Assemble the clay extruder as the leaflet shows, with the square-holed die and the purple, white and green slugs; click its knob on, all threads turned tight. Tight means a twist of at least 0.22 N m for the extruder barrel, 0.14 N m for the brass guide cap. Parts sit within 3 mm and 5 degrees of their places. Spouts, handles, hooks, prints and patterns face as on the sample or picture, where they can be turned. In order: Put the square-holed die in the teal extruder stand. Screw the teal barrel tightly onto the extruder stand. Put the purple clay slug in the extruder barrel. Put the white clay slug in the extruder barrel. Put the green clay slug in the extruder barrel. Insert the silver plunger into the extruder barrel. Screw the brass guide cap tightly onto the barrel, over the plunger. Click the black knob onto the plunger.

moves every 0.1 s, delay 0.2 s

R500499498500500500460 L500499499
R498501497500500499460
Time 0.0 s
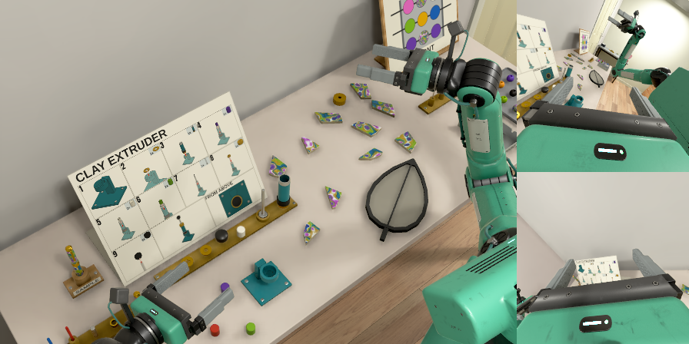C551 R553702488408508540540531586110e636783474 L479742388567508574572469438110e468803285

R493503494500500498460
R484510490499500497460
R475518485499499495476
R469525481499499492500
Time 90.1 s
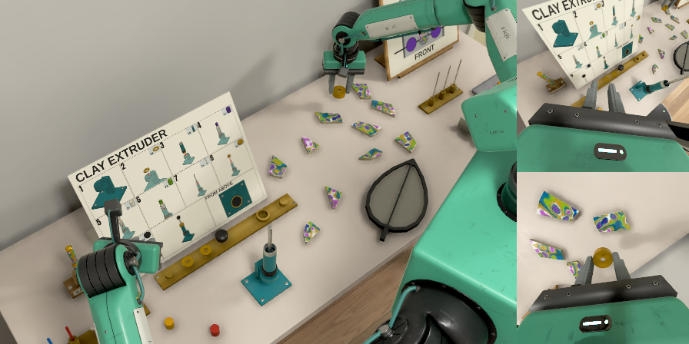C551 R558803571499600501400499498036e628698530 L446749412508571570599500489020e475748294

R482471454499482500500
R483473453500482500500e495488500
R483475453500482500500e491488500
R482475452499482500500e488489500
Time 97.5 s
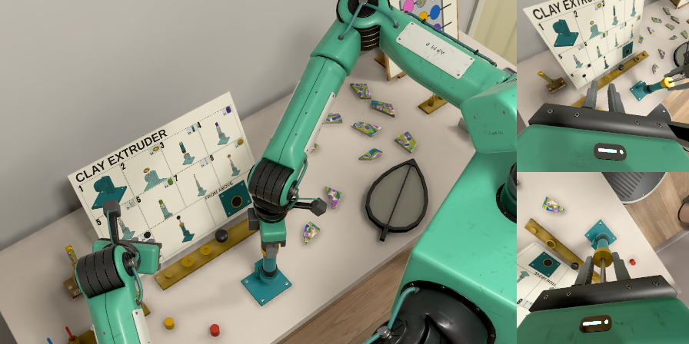C551 R506775424500600500500500400036e552683496 L445749411508571570599500489020e475748294

R502500500499555500500
R502500499499555500500e499501499
R502500499499555500500
R502500499499556500500
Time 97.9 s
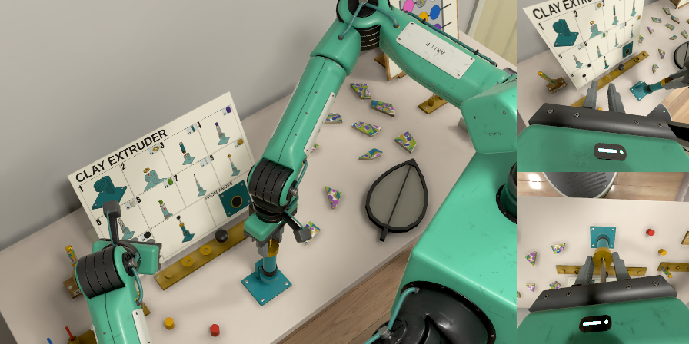C551 R506775424500600501427501431036e552683496 L445749411508571570599500489020e475748294

R502500499499555500500e500500500
R502500499499555501500
R501500499499555501500
R501500499499555500500e500500500
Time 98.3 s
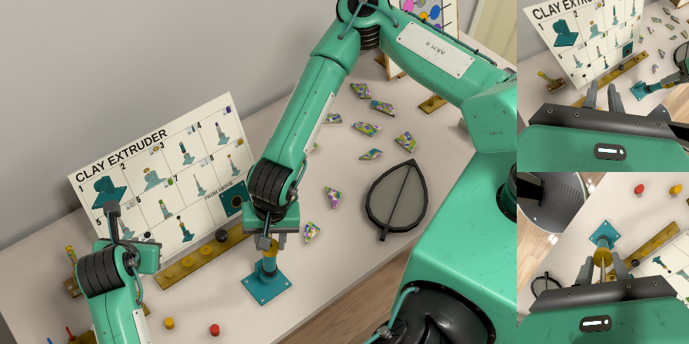C551 R506775424501600500400501508036e552682496 L445749411508571570599500489020e475748294

R501500499499555500500
R501500499500555501500
R501500499500556501500
R501500500499556500500e500500500
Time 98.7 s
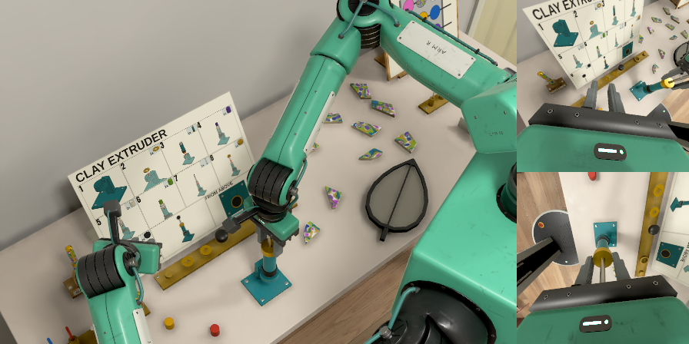C551 R507775424501600500439500579036e552682496 L446749411508571570599500489020e475748294

R501500500499555500500
R501500500499555501500
R501500500499556501500e499498498
R501500500499555500500
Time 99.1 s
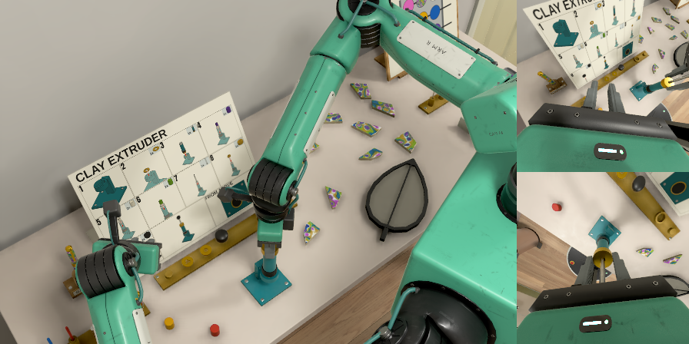C551 R507775424500600500517500598036e552681495 L446749411508571570599500489020e475748294

R501500500499555500500
R501500500499556500500
R501500500499556501500e499498498
R501500500499551501500
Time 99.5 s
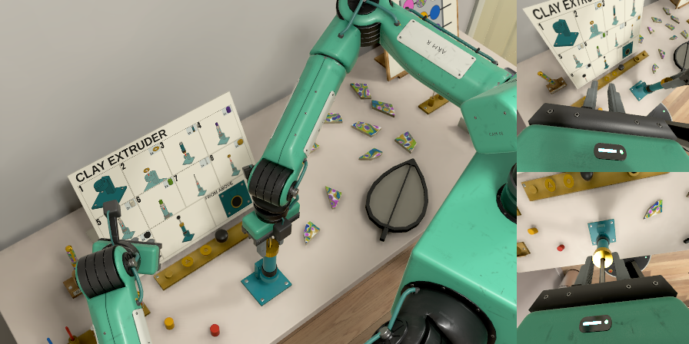C551 R507775424500600500585500553036e552680495 L445749411508571570599500489020e475748294

R501500500500532501500
hold
hold
R501500500500500501500
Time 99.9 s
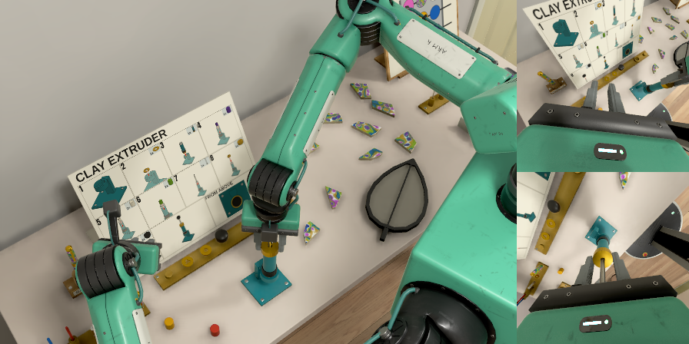C551 R506775424500600500599500487036e551679494 L445749411508571570599500489020e475748294

R501500500500499501512
R501500500500490501500
R502500500500479500500
R502499501500464500500
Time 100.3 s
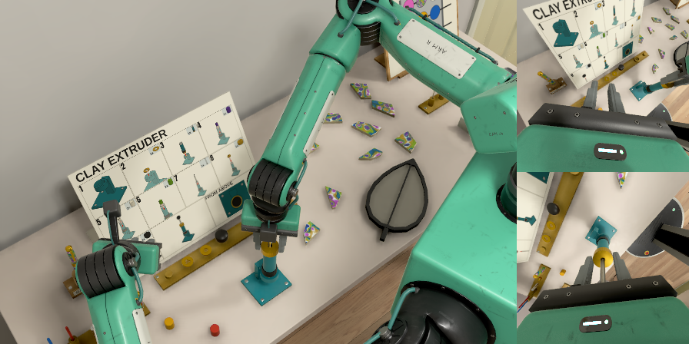C551 R506775424500600500599500486048e551679494 L445749411508571570599500489020e475748294

R501499501500452501500
R501499500500446501500e501502502
R501499500500445500500
R501499500501445500500
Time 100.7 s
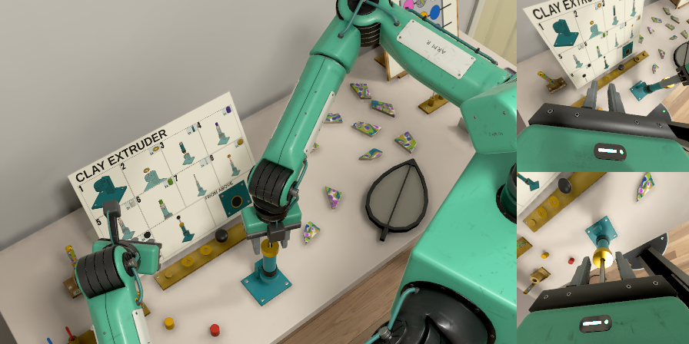C551 R506775424500600500593500536048e552680495 L445749411508571570599500489020e475748294

R502499500501445500500
R502499500500445500500
R501499500500445500500e501502502
R501499500500445500500
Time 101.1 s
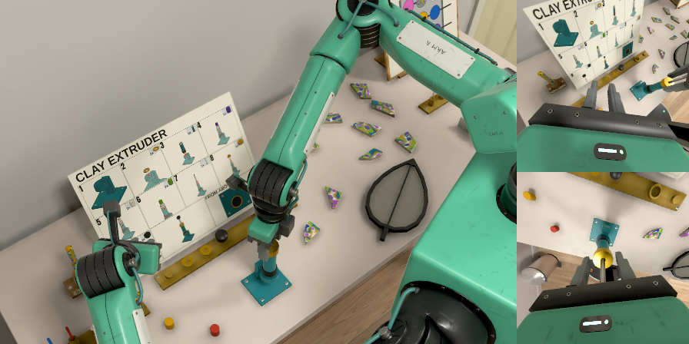C551 R506775424500600500536500593048e552681495 L445749411508571570599500489020e475748294

R502499500500445500500
R502500500500444500500e501502502
R502499500500444501500
R501499500500445501500
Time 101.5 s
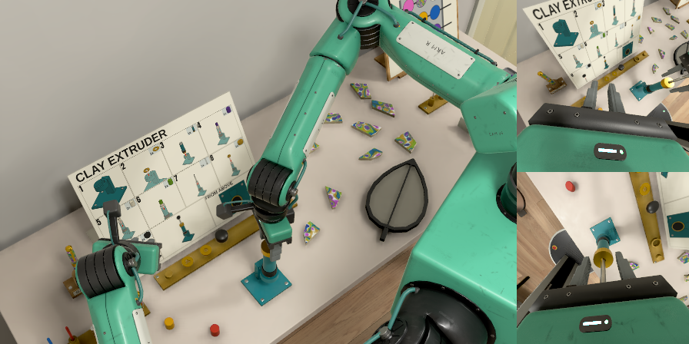C551 R506775424501600500465500594048e552682496 L445749411508571570599500489020e475748294

R501499501500445500500
R501499501501445500500e499501499
R501499500501445500500
R501499500500445500500
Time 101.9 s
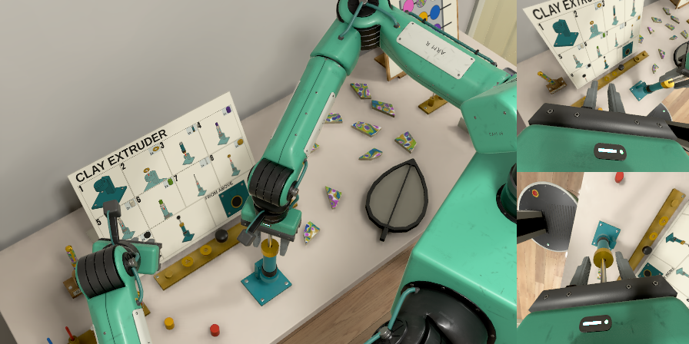C551 R507775424500600500404500527048e552683496 L446749411508571570599500489020e475748294

R502499500500445500500e500501500
R502499500500444501500
R501499500500444500500
R501500500500445500500
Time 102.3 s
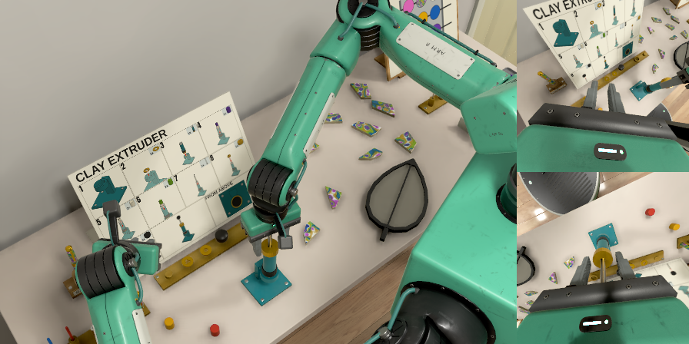C551 R507775424500600500415501447048e552683496 L445749411508571570599500489020e475748294

R501500500500445500500e499500499
R502499500501445500500
R501499500501445501500
R501499500500445501500
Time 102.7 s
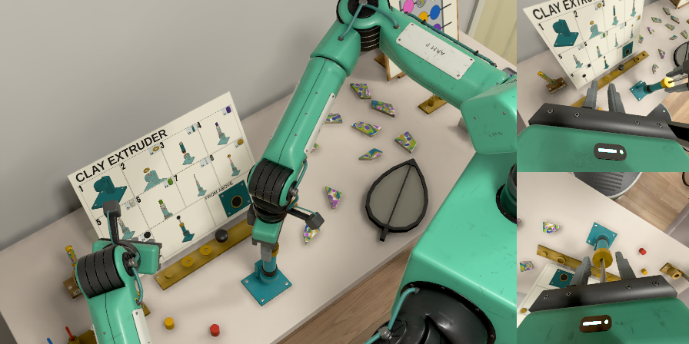C551 R507775424500600500483500401048e552683496 L445749411508571570599500489020e475748294

R502499501500449500500
R502499501500468500500
R501500500500490500482
R501500500500505500500
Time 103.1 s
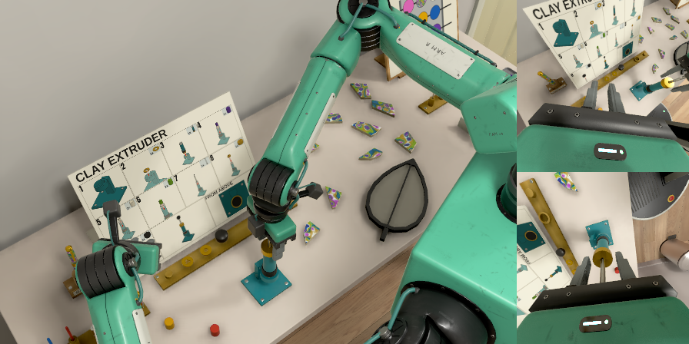C551 R506775424500600500560500420048e553684497 L445749411508571570599500489020e475748294

R502499500500516500500
R502499500500533500500e498498497
R502499500500548500500
R502499500500554500490
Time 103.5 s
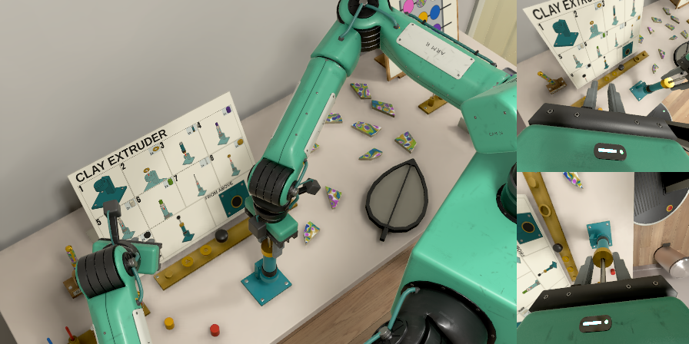C551 R506775424500600500558500419037e553684497 L445749411508571570599500489020e475748294

R502499500499555500500
R502500500499555500500e500499500
R502500500500555500500
R502500500499555500500
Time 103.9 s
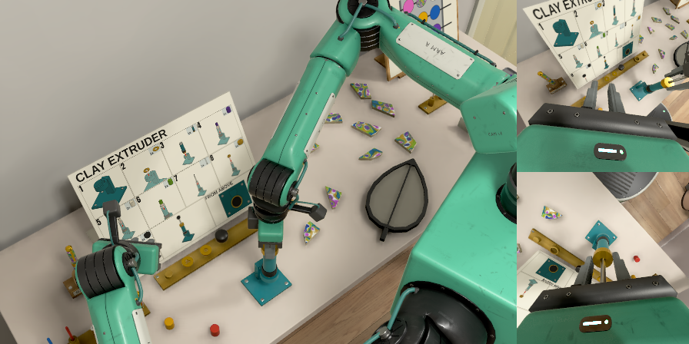C551 R506775424500600500485500401037e552684497 L445749411508571570599500489020e475748294

R502500500499555500500
R502500500499555500500e500499500
R502500500499555500500
R502500500500555500500
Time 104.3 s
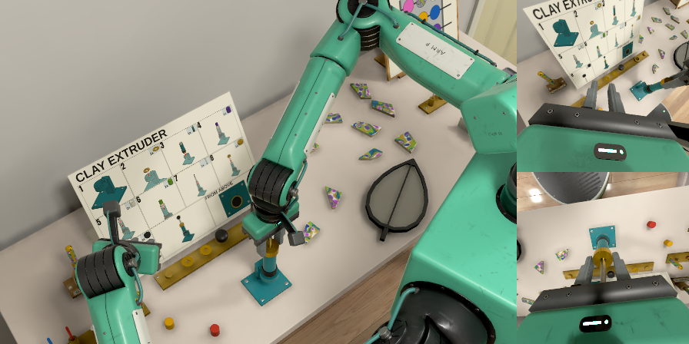C551 R506775424500600500423500436037e552683496 L445749411508571570599500489020e475748294

R501500500500556500500
R501500500499556500500e500499500
R501500500499555500500
R501500500500555500500
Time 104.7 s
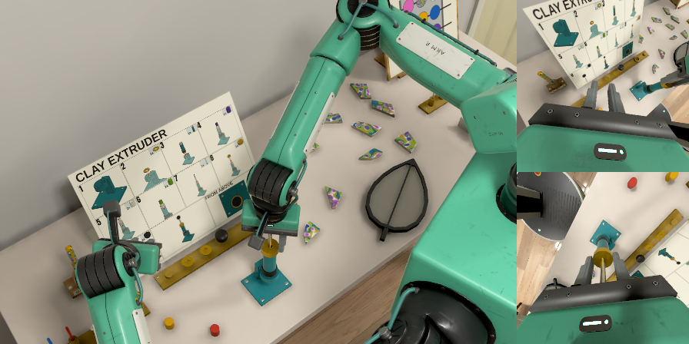C551 R506775424501600500403501524037e552683496 L445749411508571570599500489020e475748294

R501500500500555500500
R501500500500555500500e499499499
R501500500500556500500
R501500500499555500500
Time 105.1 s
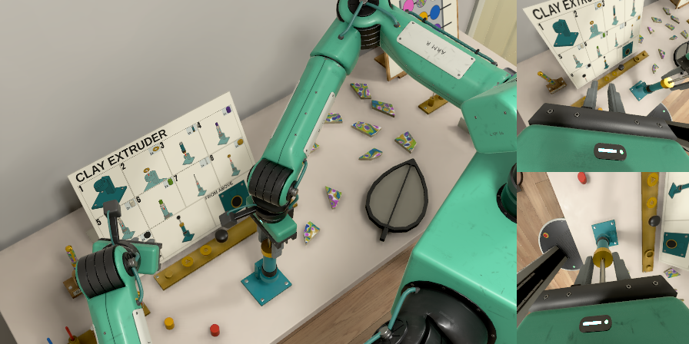C551 R506775424500600500452500588037e552682496 L446749411508571570599500489020e475748294

R501500500499555500500e499499498
R501500500499555500500
R501500500499556501500
R501500500499555501500
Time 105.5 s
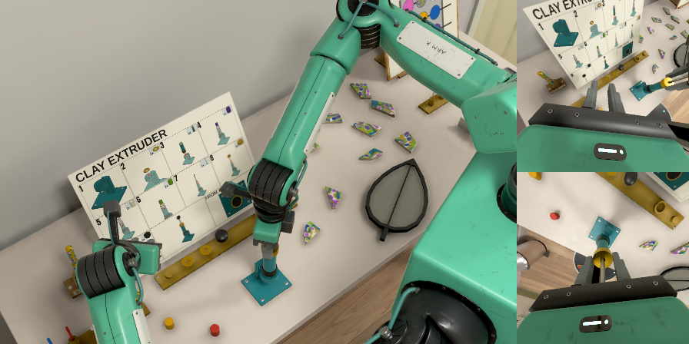C551 R506775424500600500533500594037e552681495 L446749411508571570599500489020e475748294

R501500500499555500500e500499500
R501500500499556501500
R501500500500552501500
R501500500500532501500
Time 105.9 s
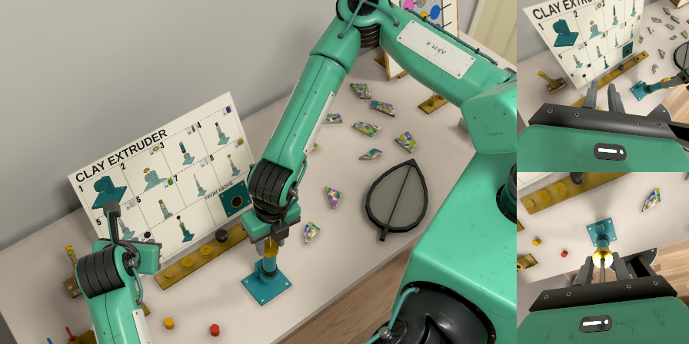C551 R506775424500600500587500548037e552680495 L445749411508571570599500489020e475748294

hold
hold
hold
R501500500500493501511
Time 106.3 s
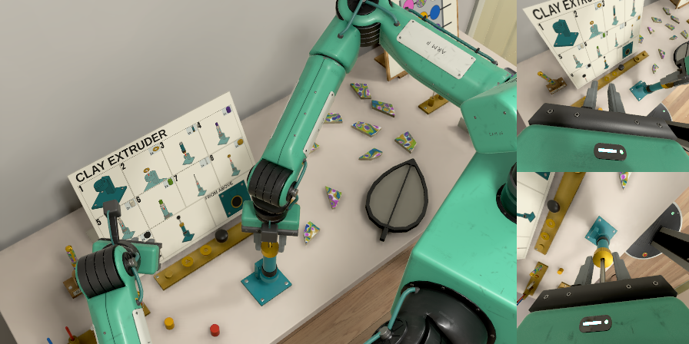C551 R506775424500600500600500490037e551680495 L445749411508571570599500489020e475748294

R501500500500483501500
R502499500500467501500
R502498500500453500500e501502502
R501499501500446500500
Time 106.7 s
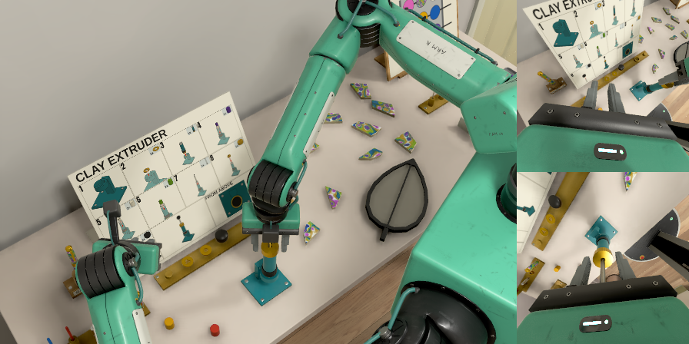C551 R506776424500600500600500502048e551680495 L445749411508571570599500489020e475748294

R501499500500445500500e499502499
R502499500500445501500
R501499500500445501500
R501500500501445500500
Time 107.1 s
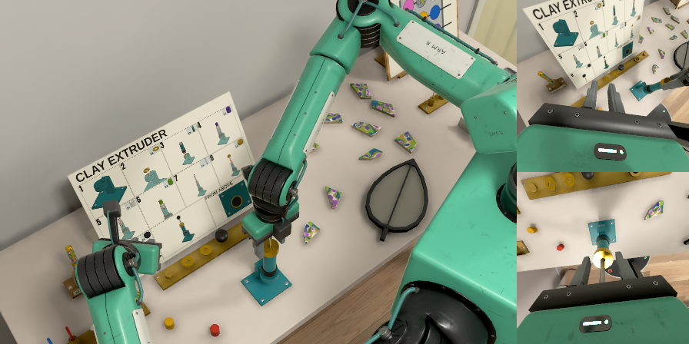C551 R506775424500600500571500571048e552681495 L446749411508571570599500489020e475748294

R501500500501445500500e498502498
R502499500500444500500
R502499500500445500500
R502499500500445500500
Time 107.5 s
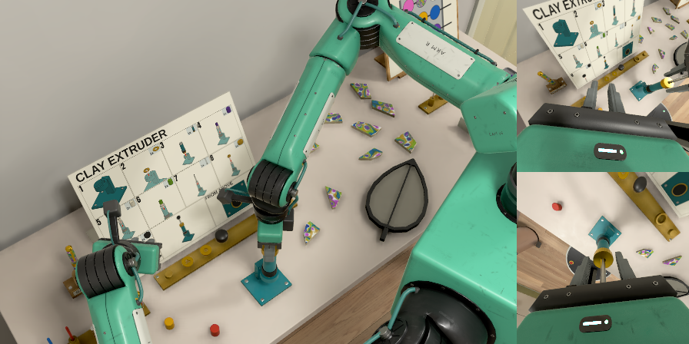C551 R506775424500600500506500600048e552682495 L446749411508571570599500489020e475748294

R501499501500445500500e501502502
R501499501500445501500
R501500500500445501500
R502500500500445500500e499501499
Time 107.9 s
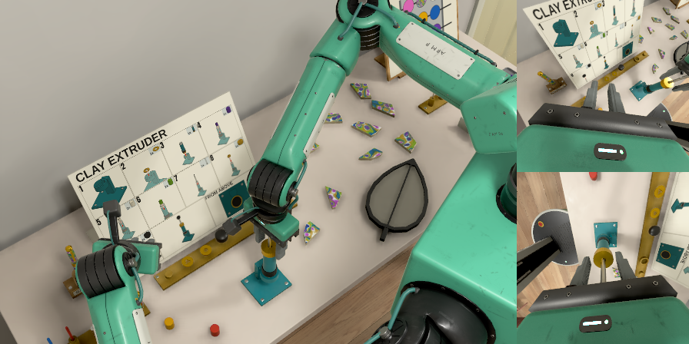C551 R506775424501600500423500564048e552683496 L445749411508571570599500489020e475748294

R501499500501445500500
R501499500501445500500
R502499500500444500500
R502499501500445500500
